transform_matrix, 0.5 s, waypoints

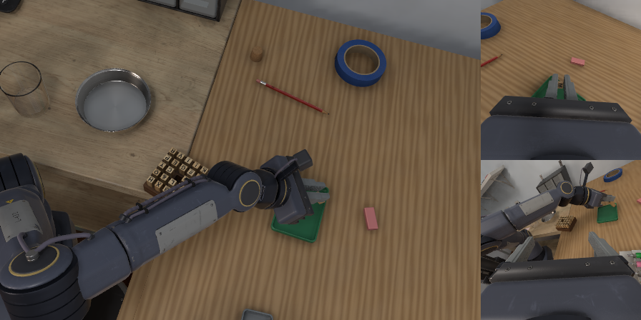R 471 -28 228, -27 91 -33, 90 12 -42, 110. L 618 272 79, 74 30 -60, 37 -93 0, 11. Camera 425 -118 983, 4 43 -90, 99 9 9
right matrix: 0.342 0.900 -0.272 0.471 0.407 0.119 0.906 -0.028 0.847 -0.420 -0.325 0.228; gripper: 0.110
left matrix: 0.560 0.372 0.740 0.618 0.226 -0.928 0.296 0.272 0.797 0.002 -0.604 0.079; gripper: 0.011

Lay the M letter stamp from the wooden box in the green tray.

right matrix: 0.342 0.899 -0.272 0.471 0.407 0.119 0.905 -0.027 0.847 -0.421 -0.326 0.229
left matrix: 0.561 0.372 0.740 0.599 0.226 -0.928 0.295 0.265 0.796 0.002 -0.605 0.059; gripper: 0.008
